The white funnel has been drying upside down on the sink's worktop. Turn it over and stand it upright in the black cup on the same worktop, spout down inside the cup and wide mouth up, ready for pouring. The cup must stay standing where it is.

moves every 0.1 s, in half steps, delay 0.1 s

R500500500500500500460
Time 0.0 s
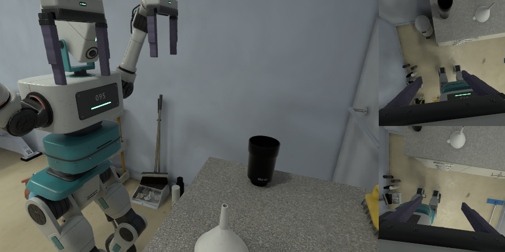C521 R438527394500600500461500408128e379495365 L480518462500600500461500408128e453486522

R508502494499502498460
R522504485498504497460
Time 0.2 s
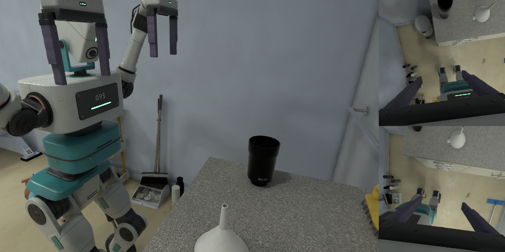C521 R439527394501600500461500408128e379496365 L480518462500600500461500408128e453486522

R544510473498506497500
R568516458496508493500e532502500
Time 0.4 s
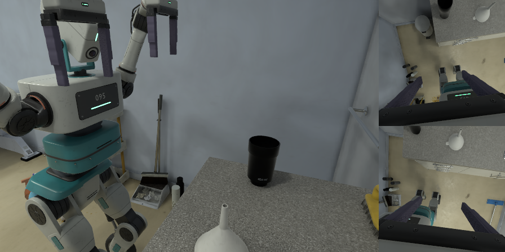C521 R443528391502600499459500409105e382496365 L479518462500600500461500408128e453486522

R583520448494508492460e538504503
R588520445494508492460e544506504
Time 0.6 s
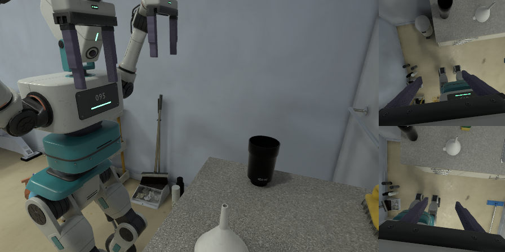C521 R452530385505600497456499410067e386496365 L480518462500600500461500408128e453486522

R590522444493510490479e548508504
R592524443493510490500e548510504
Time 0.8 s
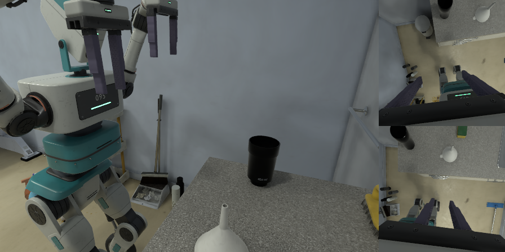C521 R462533379507600495452499412046e391497365 L480518462500600500461500408128e453486522

R591526441493510490500e551512507
R590528444493510490500e553516507
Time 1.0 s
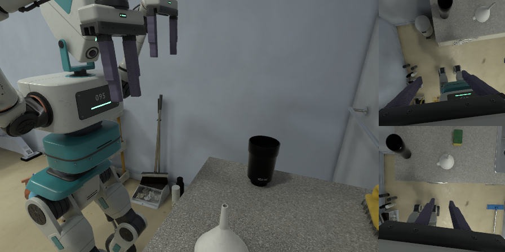C521 R472536373510599492449499414046e397499366 L480518462500600500461500408128e453486522

R590530444493508490500e557518510
R590532444493508490500e558522511
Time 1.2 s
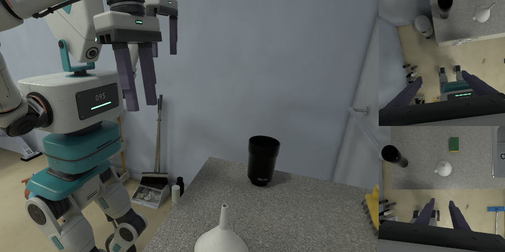C521 R482539367513599490446498416046e404501367 L480518462500600500461500408128e453486522

R588536445493510490500e559526513
R588538445493510490500e562530516
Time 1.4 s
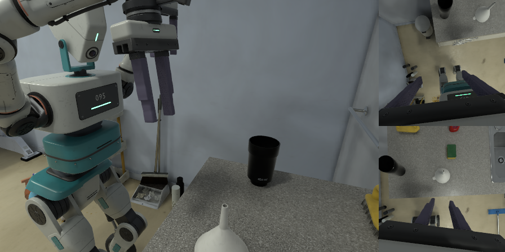C521 R492543360515598487443498418046e411504369 L480518462500600500461500408128e453486522

R587542446493510490500e563536518
R583548448493510490500e564542520
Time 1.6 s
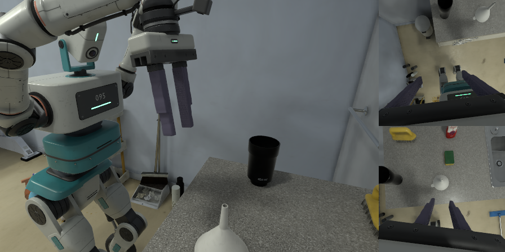C521 R501548354518597485440498420046e419508371 L480518462500600500461500408128e453486522

R580556451493510490500e562550516
R574564452493510490500e557558510
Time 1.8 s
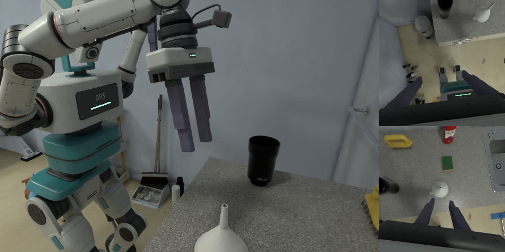C521 R509554349520596482437498423046e426513373 L480518462500600500461500408128e453486522

R561568461495508489500
R546570471495508489500
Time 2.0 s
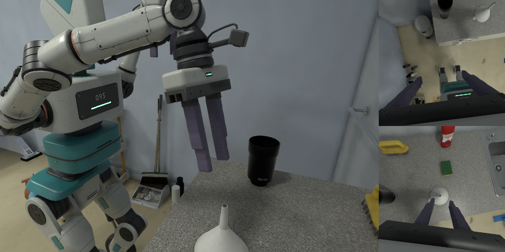C521 R516562344522595479434499425046e431519373 L480518462500600500461500408128e453486522

R527556482494508492500
R512540492496508493500
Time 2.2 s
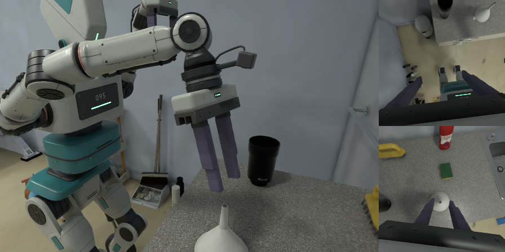C521 R519568342524594477432500427046e431522371 L480518462500600500461500408128e453486522

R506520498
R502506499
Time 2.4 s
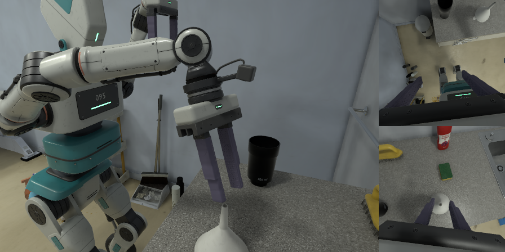C521 R520571342526593475430500428046e430522370 L480518462500600500461500408128e453486522

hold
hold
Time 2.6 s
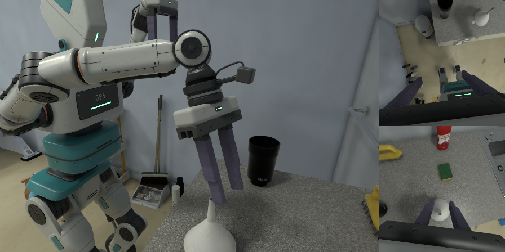C521 R520571342526593475430500428046e430522369 L480518462500600500461500408128e453486522

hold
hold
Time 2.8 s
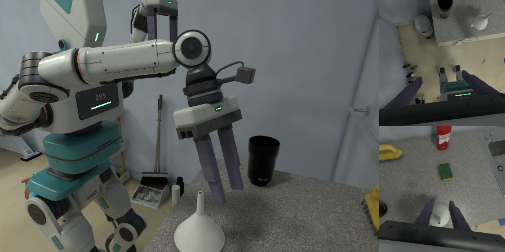C521 R520571342526593475430500428046e430522369 L480518462500600500461500408128e453486522

hold
R490502510502502503500
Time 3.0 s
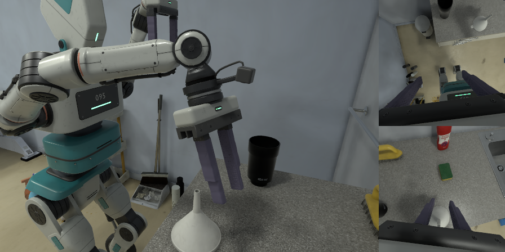C521 R520571342526593475431500428046e430522369 L480518462500600500461500408128e453486522

R476504521506504506500
R463504535510506508500
